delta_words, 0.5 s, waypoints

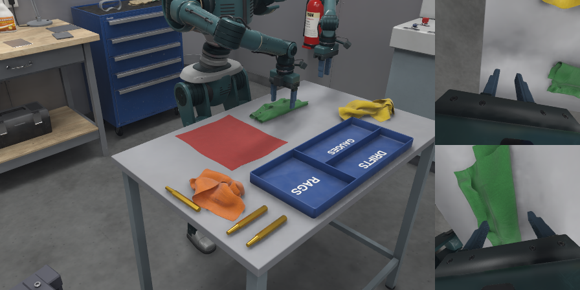R 245 619 1430, 0 100 2, 67 1 -75, 83. L 444 573 1623, 1 100 -1, -74 0 -67, 33. Base. Camera 665, -1 49 87, 100 2 0

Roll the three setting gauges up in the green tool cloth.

R left 2 down 12 away 2 cw 2 close 12 L right 0 B500500500
